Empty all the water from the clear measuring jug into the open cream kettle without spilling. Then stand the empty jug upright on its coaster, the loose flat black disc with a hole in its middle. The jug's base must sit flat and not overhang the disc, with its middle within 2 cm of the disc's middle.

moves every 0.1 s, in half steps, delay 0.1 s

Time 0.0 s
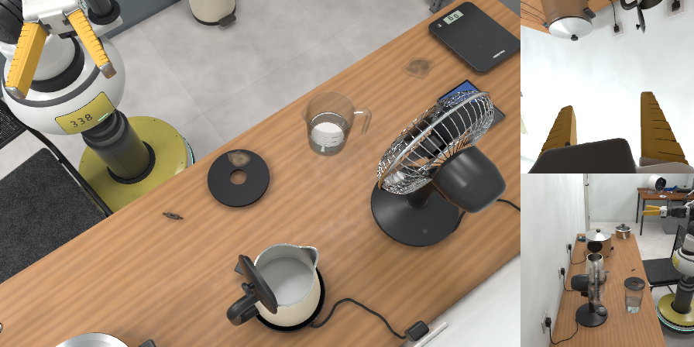C565 R413627348524507403597499524111e302587450

hold
R506504503502502496500
R514510506505504493500
R529520514509508486500
R544532524512512478500
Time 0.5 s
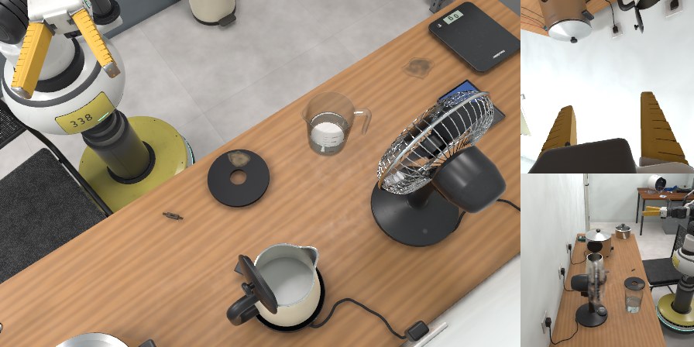C565 R415629349522508403597495522111e304586449

R555538531515516472500
R560540532517516471500
R559542535518516470500
R562542538518518470500
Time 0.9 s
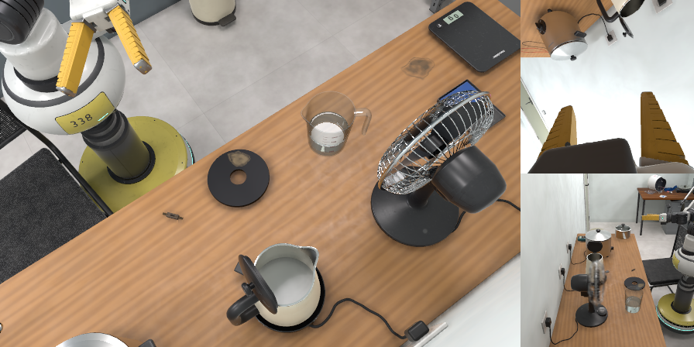C565 R428638356513515402595471509111e325578437

R565544541520518471500
R565542541520516471500
R565542541518516470500
R565542541518518470500
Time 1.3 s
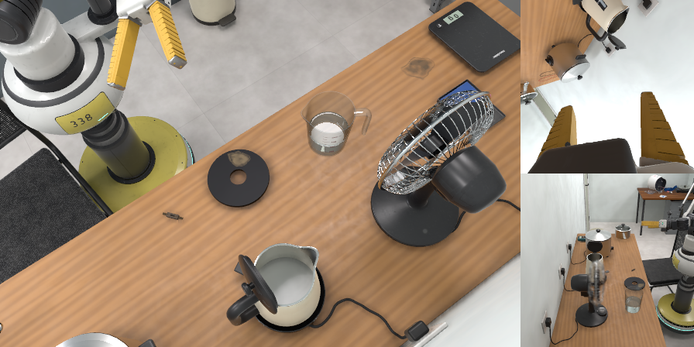C565 R441647365506525403587451493111e345577434

R566542542518518470500
R565540544518516470500
R565540544518516470500
R565540544520516471500
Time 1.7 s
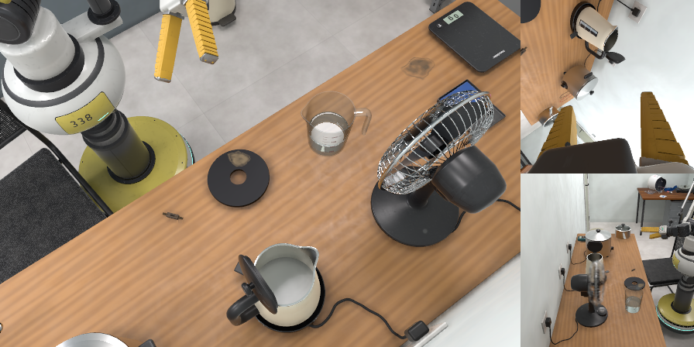C565 R453654373501534406574436478111e358578434

R565540544520516471500
R563540542518514470500
R565540544518516470500
R565540544518516470500
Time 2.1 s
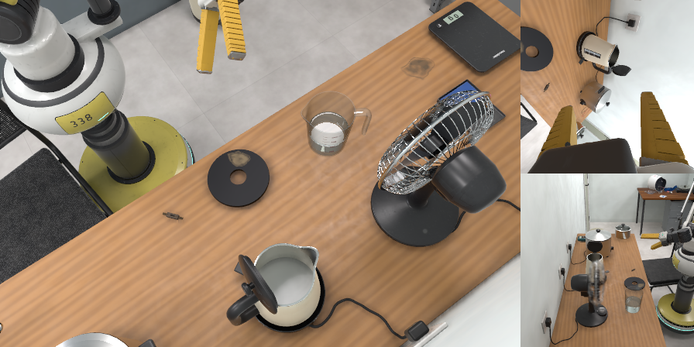C565 R467663382499545411555426461111e372582435

R563540542518516470500
R563542539518514470500
R562540538517514471500
R561540539518516470500
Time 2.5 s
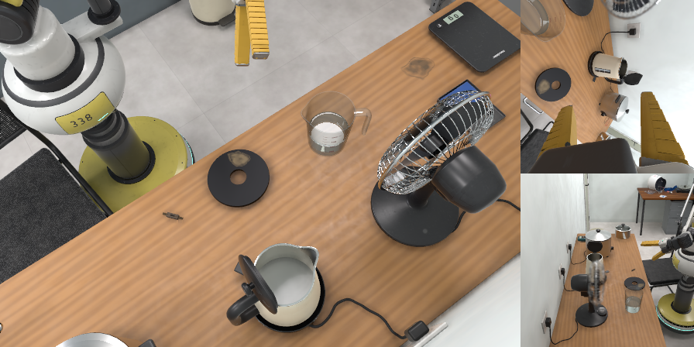C565 R481672390500556417532421447111e383587437

R559540538518516470500
R559540535518516470500
R558538534517514468500
R558538534517514468487
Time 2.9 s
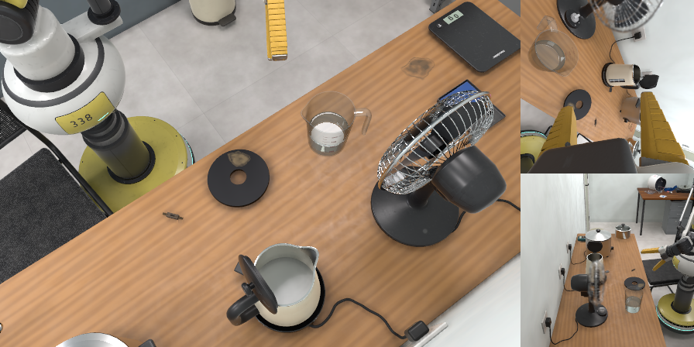C565 R493680398503565424507424435111e392592439

R555538531518514470500
R554538526518516470473
R550538525518516470500
R549538523517514468460
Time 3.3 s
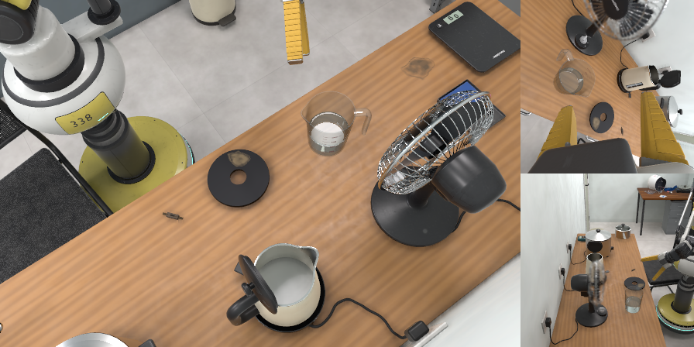C565 R505688404510572431483433428110e399597440

R547538519517514468500
R546536515518514470475
R545538513518516470500
R542536510518516470485
